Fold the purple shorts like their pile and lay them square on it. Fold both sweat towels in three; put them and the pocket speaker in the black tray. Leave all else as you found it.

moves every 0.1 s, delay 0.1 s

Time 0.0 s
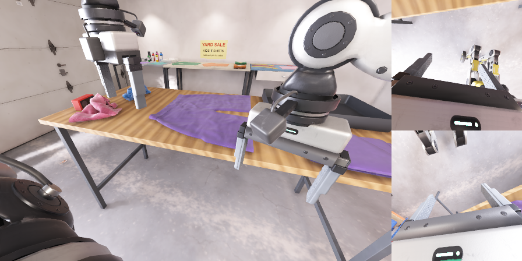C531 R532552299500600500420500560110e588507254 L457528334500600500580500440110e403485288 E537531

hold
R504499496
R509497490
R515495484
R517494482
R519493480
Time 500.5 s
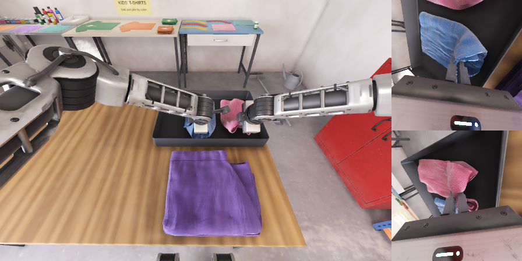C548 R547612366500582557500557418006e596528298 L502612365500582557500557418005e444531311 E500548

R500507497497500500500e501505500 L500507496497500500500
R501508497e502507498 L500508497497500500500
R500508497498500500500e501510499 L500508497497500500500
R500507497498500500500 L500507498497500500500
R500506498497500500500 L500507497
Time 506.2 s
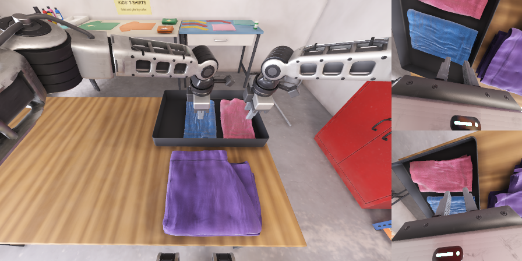C548 R547592358499597526500526403029e597517296 L502592358500597526500526403030e440522311 E500548

R503500504500494498500
R504501506501492497500
R504501506501491496503
R505501506501490496500e498498501
R505501507501490496500e498498501
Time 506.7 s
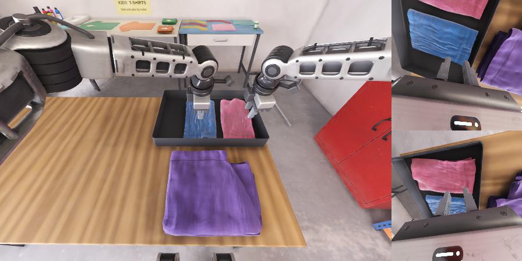C548 R549592360500596527512527404031e597518296 L502592358500597526500526403030e440522311 E500548

R505501509501489496500e498499501
R505502509501488496500
R506503509502487496500
R506503509502486496500
R506503510502486495503
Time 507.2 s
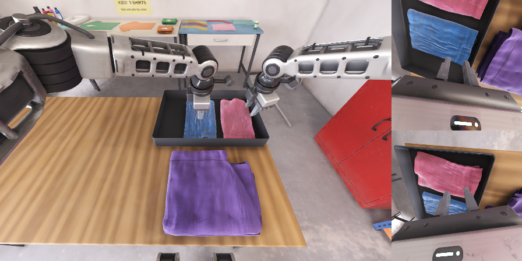C548 R551593365501596529534527410032e596518297 L502592358500597526500526403030e440522311 E500548

R505504510501485495500
R505504510501485495500
R506505511502485495500
R506505511502484494500
R505506511502484494500
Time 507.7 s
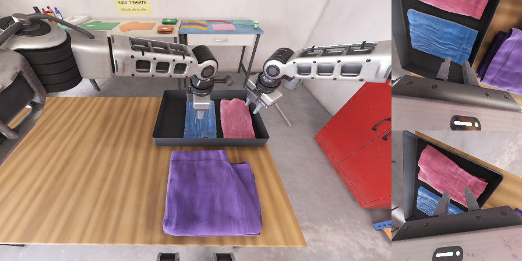C548 R554595370502595532559525423035e595520298 L502592358500597526500526403030e440522311 E500548

R505506511502484494503e496502503
R506507511502484495500
R506506511502484495500
R505507511502485495500
R504507511502485494500
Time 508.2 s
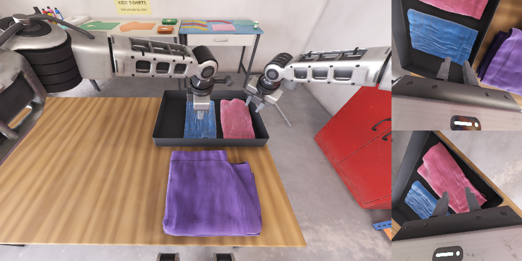C548 R557599376501593536581520445038e594523299 L502592358500597526500526403030e440522311 E500548

R504508510501485494500
R504508510501487495500
R504509510501488496500
R504511509501489496500
R503511509502490496500
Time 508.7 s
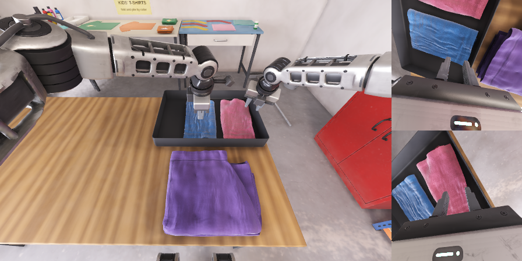C548 R560603381500593538594513468038e591527301 L502592358500597526500526403030e440522311 E500548

R503512508502491496500
R503512508501491496500
R503512507501492496500
R502510506501493497500
R503510505501493497500
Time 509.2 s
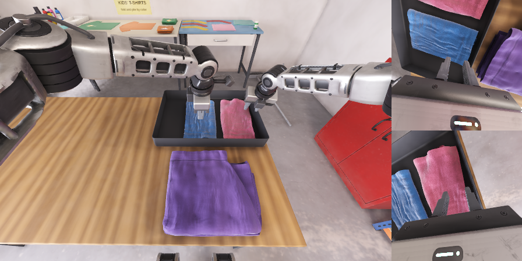C548 R561609386500592540599506485038e588532303 L502592358500597526500526403030e440522311 E500548

R502508505501494497500
R501505503
R500501501500499500500
R500500500
hold
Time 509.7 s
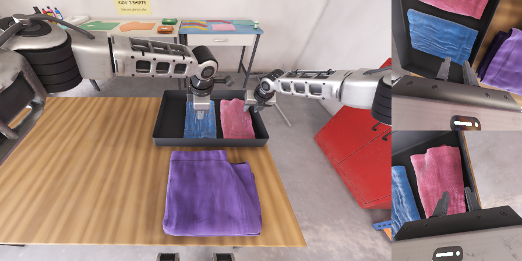C548 R562612388500591541600503494038e587534303 L502592358500597526500526403030e440522311 E500548

hold
R500502500
R499505499500500500503
R499508498e498501501
R499509497e498499501
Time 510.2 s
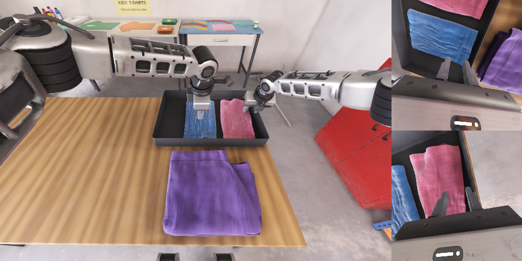C548 R562614388500591541600503493041e587535303 L502592358500597526500526403030e440522311 E500548

R499509497e499501500
R499510497
R499510497
R500510497
R499508497
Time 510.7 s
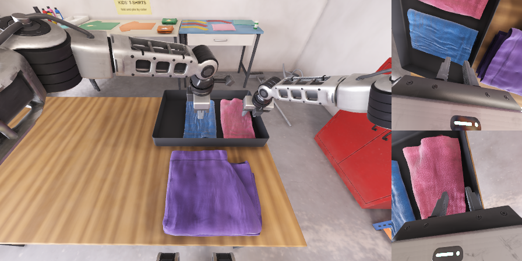C548 R561619386500591541600503493041e586536304 L502591358500597526500526403030e440522311 E500548

R500506498
R500503499
hold
hold
R500501500
R500503500
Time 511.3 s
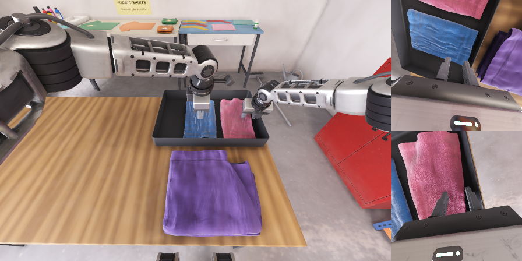C548 R561621385500591541600503493041e586537304 L502591358500597526500526403030e440522311 E500548

R499505500
R499505500
R500505500
R500504500
R500504500
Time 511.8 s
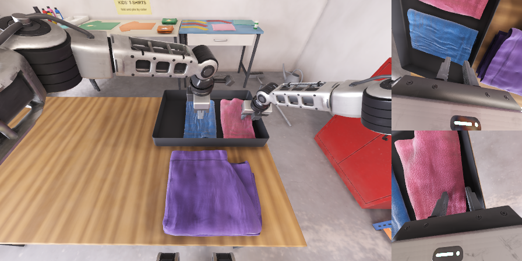C548 R561623385500591541600503493041e585539304 L502591358500597526500526403030e440522311 E500548

R500505500
R500505500
R500505500
R500505500
R500506500
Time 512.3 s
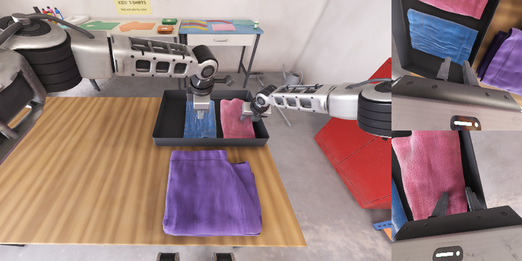C548 R561625385500591541600503493041e584540304 L502591358500597526500526403030e440522311 E500548

R500500500
hold
hold
hold
hold
hold
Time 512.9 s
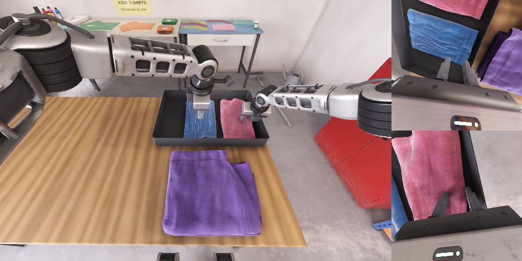C548 R561625385500591541600503493041e585540304 L502591358500597526500526403030e440522311 E500548

hold
R500502499
hold
R501502500
R500502500499500500494
R499503500
R498503500500500500490
R497502500
R497502500500500499492
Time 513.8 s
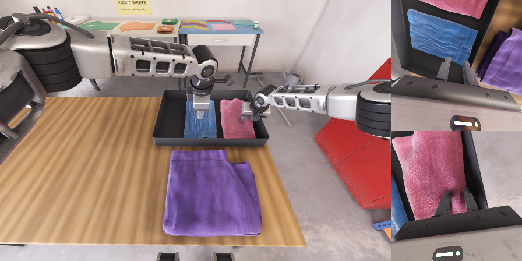C548 R561625385500591541600503493031e584541304 L502591358500597526500526403030e440522311 E500548

R496503500
R497503500499500500495
R496503500
R496502500500500500493
R496503500
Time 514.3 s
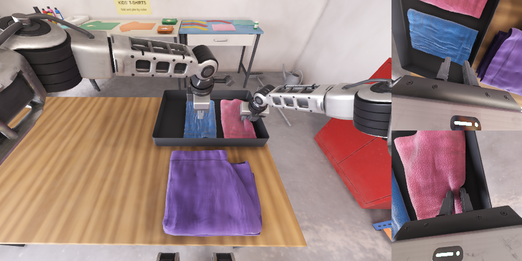C548 R559625386500591541600503493018e583541305 L502591358500597526500526403030e440522311 E500548

R497503500500500499496
R497503500
R498503499499500500495
R499503499499500500495
hold
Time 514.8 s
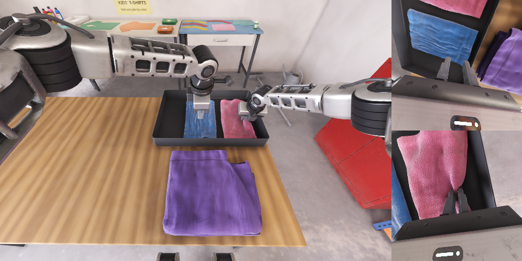C548 R557625386500591541600503493008e582541305 L502591358500597526500526403030e440522311 E500548

hold
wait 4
R499500500 L498501502
R499496500 L496501503501500500500
R498492500 L494502504
R498490500 L493502504501500500500
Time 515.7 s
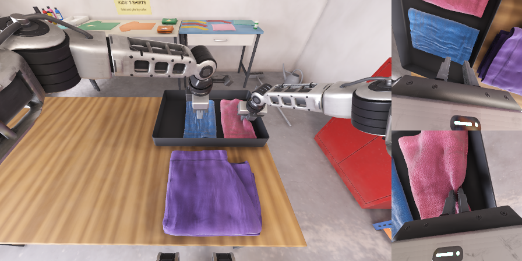C548 R557624386500591541600503493008e582540305 L501592359500596527500527404030e440522311 E500548

R497488500500499500500 L492502505501500500500
R496487500 L491502505501500500500
R495486500 L491502505501500500500
R495486500 L490503506502500500500
R494486501 L490503507502500500500
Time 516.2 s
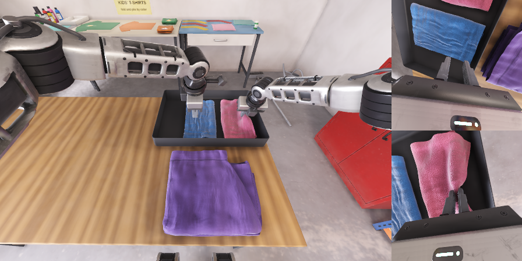C548 R555618386500591541600502494008e584537305 L497593362501596528500528404030e436522311 E500548

R493486500 L489503506502500500500
R491485500 L489502506
R490485501 L489502507502500500500
R489486500 L489502507
R488487500 L489503507502500500500
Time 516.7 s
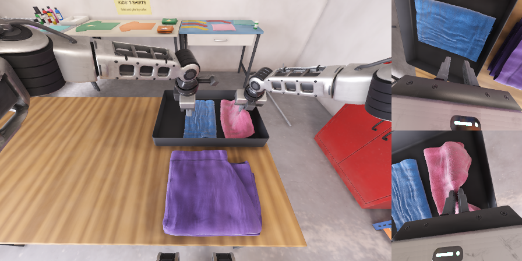C548 R551610386500591541600503494008e583532305 L491594365501595532500532405030e432523310 E500548

R488487500e495490503 L489503507
R488489501e493491503 L489503506502500500500
R488490501 L490502506
R488491500 L490502506501500500500
R488492500 L491502506501500500500
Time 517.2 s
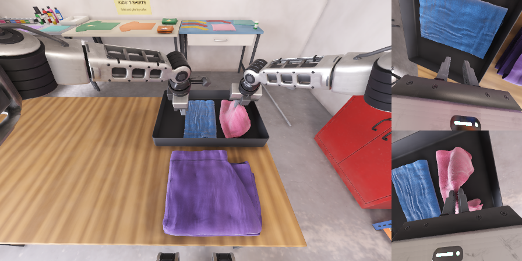C548 R544604386500591541600503494008e581528306 L485595369501594534500534406030e429524310 E500548

R489493501 L491502506502500500500
R489494501 L492502505
R489495500 L493502504501500500500
R491496500 L494502504501500501500
R492497500 L495501503e499496499
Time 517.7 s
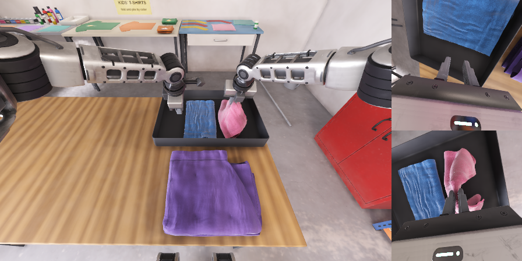C548 R538601386500591541600502494008e577527307 L481597371501593537500537407030e426525309 E500548

L497501502501500500500
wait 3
R500500500
R500500500
R503501500
R506502500
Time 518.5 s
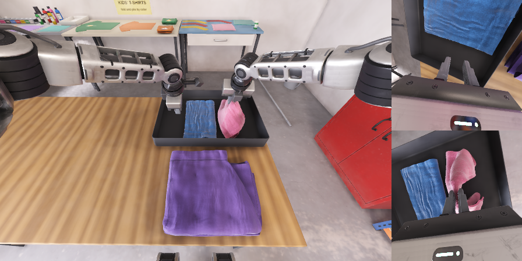C548 R537600386500591541600503494008e576527308 L480597372500593538500538407030e425524309 E500548

R508503500
R508504500500500501500
R509505500
R510505500
R510505500
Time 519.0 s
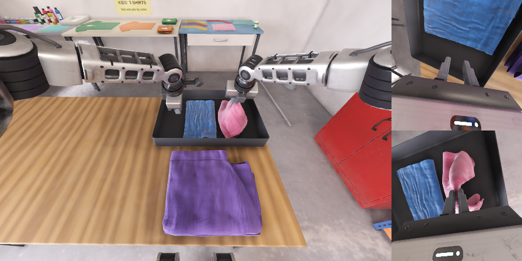C548 R541602386499591541600503494008e579528307 L480597372500593538500538407030e426524309 E500548

R510506500
R511507500
R511508500
R511509500
R511509500e504502498
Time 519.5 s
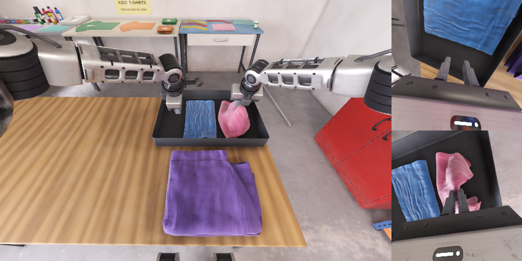C548 R546605386499591541600503494008e582530306 L480597372500593538500538407030e425524309 E500548

R511510500e503501498
R511511500
R510512499
R510512499
R508511500
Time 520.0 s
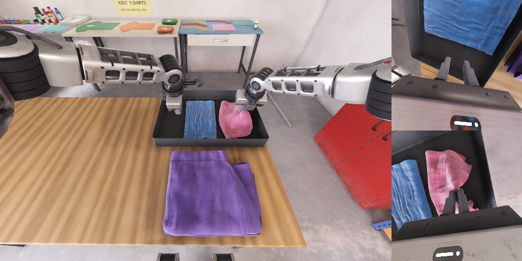C548 R552611386499591540600503494008e583533305 L480597372500593538500538407030e426525309 E500548

R507512500
R506512500
R506511499
R505511499
R505510500
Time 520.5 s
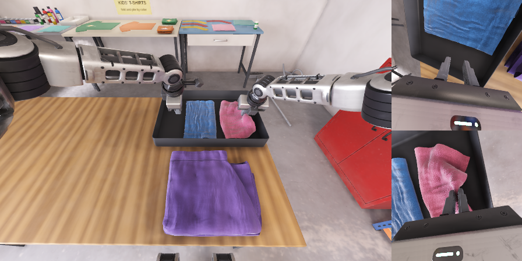C548 R556618386499591540600503494008e584536304 L480597372500593538500538407030e426525309 E500548

R503510500
R503509500
R502508500
R502507500500500500516
R503503499
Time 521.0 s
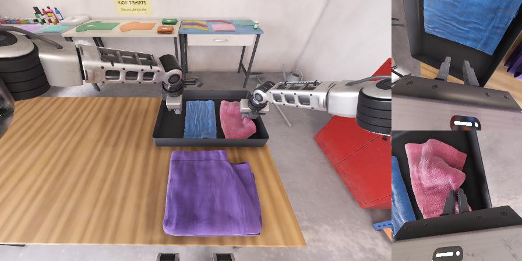C548 R558623386499591541600503494008e584540304 L480597372500593538500538407030e426525309 E500548

R506499500500500500521
R507497500
R507498500
R504499500
hold
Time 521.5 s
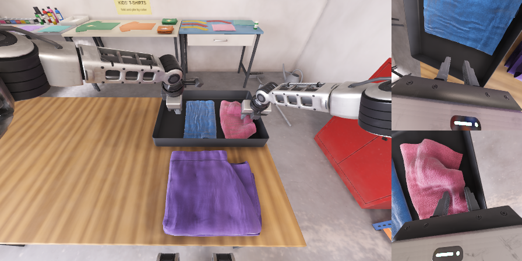C548 R561623386500591541600503494035e585540304 L480597372500593538500538407030e426525309 E500548

R500500500
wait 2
R500496500
R500493500
R500490501
R501489500
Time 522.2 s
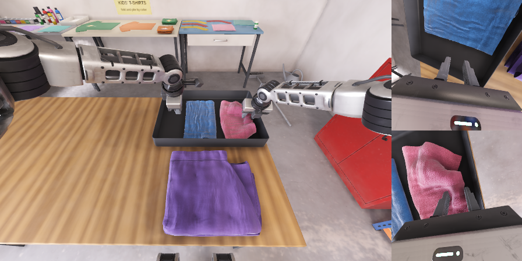C548 R561621386499591541600503494035e586539303 L480597372500593538500538407030e426525309 E500548

R501486501
R500486501
R500486502501501500500e502489500
R500486503503501500503
R500486505505501500500
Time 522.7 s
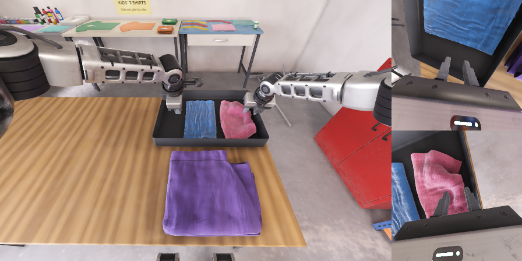C548 R561613386500591542600503493036e588535303 L480597372500593538500538407030e426524309 E500548

R500487507506501500500
R500488509507501501500
R499489510507501501500
R499492509506501501500
R499494507504501500500
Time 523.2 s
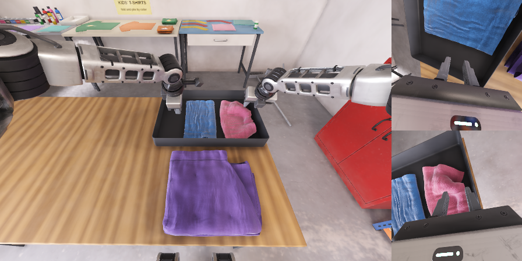C548 R561607391500585552600505492038e590531302 L480597372500593538500538407030e425524309 E500548

R500496504502501500500
hold
hold
hold
R499500498499503501500
R498500495499506502503
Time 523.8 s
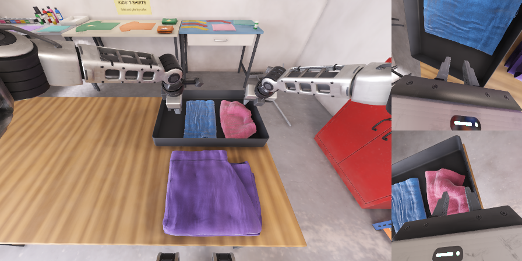C548 R561605392500584554599506491038e589531302 L480597372500593538500538407030e426524309 E500548

R497500494498507502500
R498501493497508502500
R497500493497509503500
R497500492497510503500
R497499491496511503500
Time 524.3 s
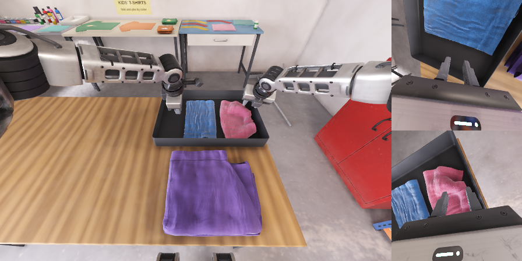C548 R560606389504586550597509477041e589530302 L480597372500593538500538407030e426524309 E500548

R496500490496512504500e496494502 Le500500500
R496500490496513504500
R496500489495513504500
R495500489495513504500
R495500488495514504503
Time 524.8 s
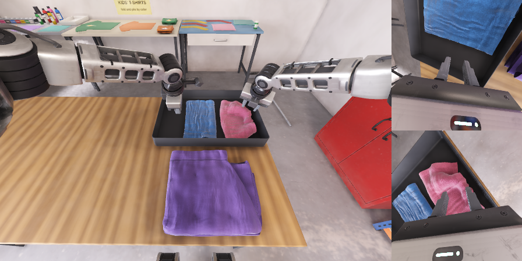C548 R558605384508590543589513456041e588527303 L480597372500593538500538407030e426524309 E500548

R495500488495515504500
R495499488495515504500
R495500487495515504500
R495500487495515505500
R494500487495515505500
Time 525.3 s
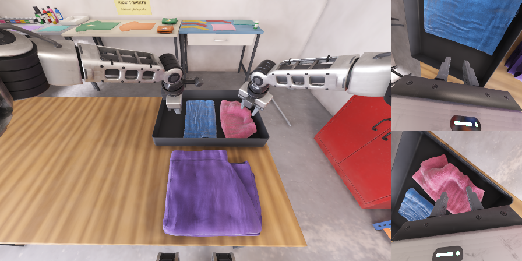C548 R555605377511594532572514432044e586527304 L480597372500593538500538407030e426524309 E500548

R494500487495515504503
R494500487495515504500
R494500488495515505500e498498501
R495500488495515505500e498496501
R495499489495514504500e499498500
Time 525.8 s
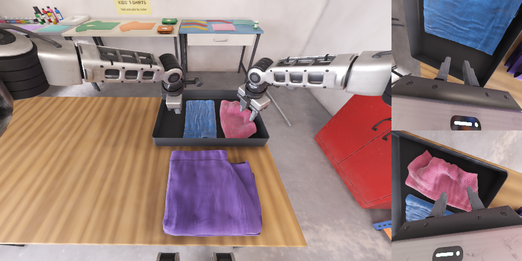C548 R552605370510597520549512414047e586527304 L480597372500593538500538407030e426524309 E500548

R494499489495513504500
R494499489496513504500
R495500489496513504500 L500499500
R495500490496512503500
R495500491496511503500
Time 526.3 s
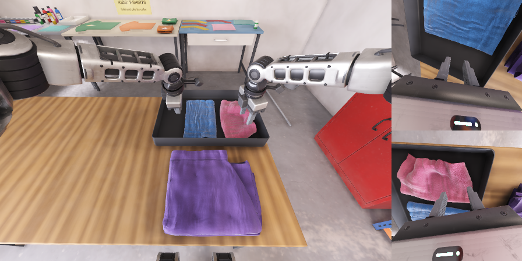C548 R549604364507599510525508404047e586526304 L480596372500593538500538407030e425524309 E500548

R495500491496510503500
R496500491497510503500
R497499493497509503503
R497499494497508503500
R497500495498507502500
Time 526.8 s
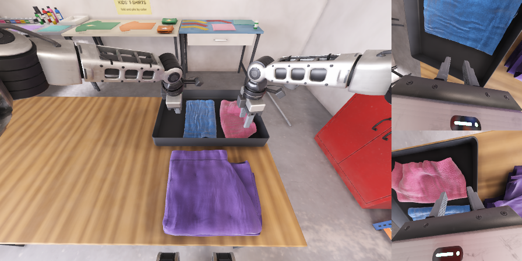C548 R547604360502600503506502400051e587527304 L480596372500593538500538407030e425524309 E500548

R498500496499504501500
hold
R500500500
hold
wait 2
R501503501
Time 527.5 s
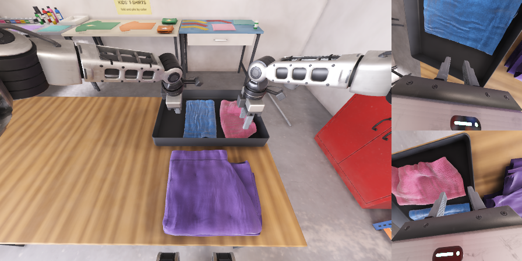C548 R546604358500600500500500400050e587527303 L480596372500593538500538407030e425524309 E500548

R501506501501499500500
R502508502502498500500
R503509502502498500500
R502511503502499500500e500502500
R502512502502499500500e499501501
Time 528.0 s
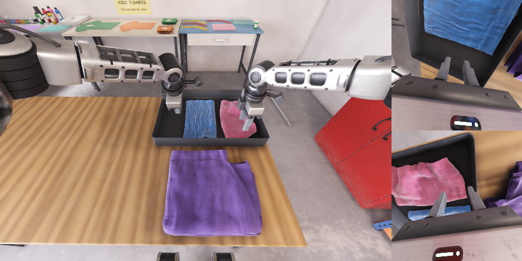C548 R547608359500600503502503400050e588529303 L480596372500593538500538407030e425524309 E500548

R501513502503498500500e499504501
R502514501503497500500
R501513501
R501512501
R500513500
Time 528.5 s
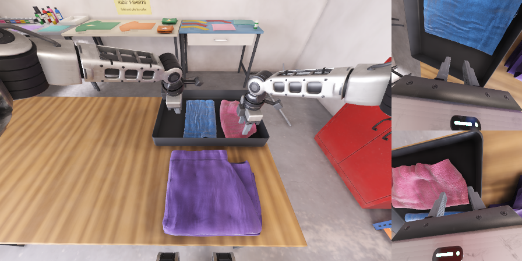C548 R548615360500600506505506400050e588531303 L480596372500593538500538407030e425524309 E500548

R500513500
R500511499
R500510499
R500509499
R500507499
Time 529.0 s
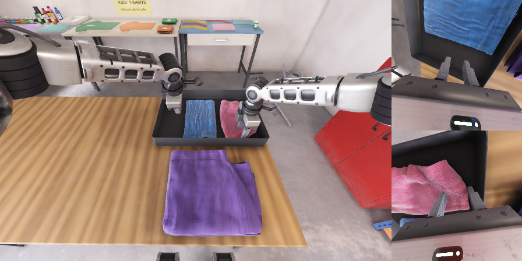C548 R548621360500600506505506400050e586535304 L480596372500593538500538407030e425524309 E500548

R500504500
R500502500
hold
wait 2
R500501500
R500503500
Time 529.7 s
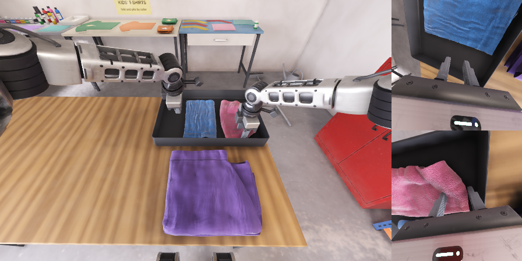C548 R548622359500600507505507400050e586536304 L480596372500593538500538407030e425524309 E500548

R500505500
R500505500
R500505500
R500505500
R500505500
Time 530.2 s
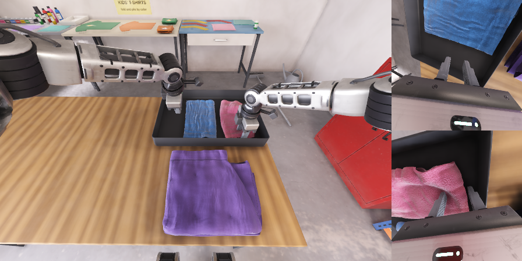C548 R548625359500600506505506400050e586537304 L480596372500593538500538407030e425524309 E500548

R500505500
R500505500
R500506500
R500500500
hold
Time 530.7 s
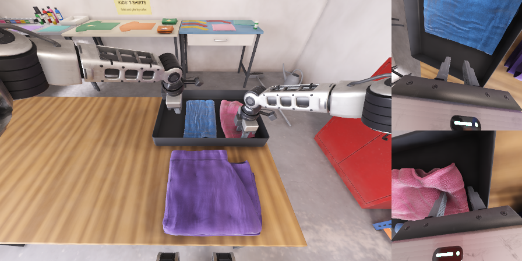C548 R548626360500600507505507400050e585538304 L480596372500593538500538407030e426524309 E500548

hold
hold
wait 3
R500502500
R500503500
hold
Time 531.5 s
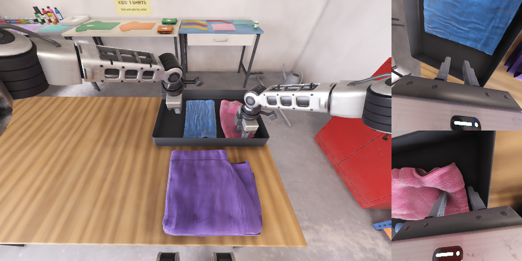C548 R548626360500600507505507400050e585538304 L480596372500593538500538407030e425524309 E500548

R500503500
hold
R500503500500500500496
R500503501
R500503502499500500491
R500503503
R500503503499500500495
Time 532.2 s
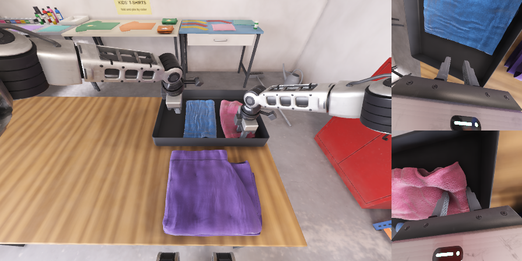C548 R548626361500600507505507400040e585538304 L480596372500593538500538407030e426524309 E500548

R500503503
R500504503499500500494
R500504503
R500503503500500500494
R500504503
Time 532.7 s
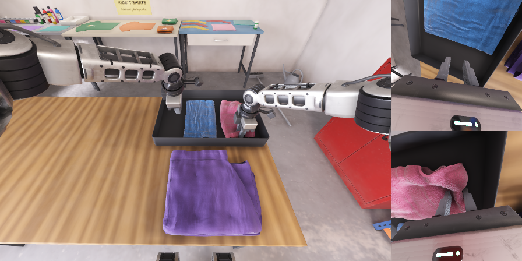C548 R548626363500600507505507400023e583539305 L480596372500593538500538407030e426524309 E500548

R500504503499500500494
R500504503
R500504502499500500493
R501504502
R501504503500500500493
